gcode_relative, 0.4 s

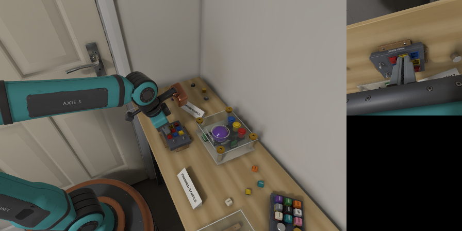R 458 -14 38, 28 -6 -96, 21 98 0, 3. Camera 212 -483 632, 36 61 -70, 82 -57 -7

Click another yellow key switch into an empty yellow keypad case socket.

G91 G1 X0.0 Y1.0 Z0.0 A-0.1 B0.2 C-0.1 S12.7
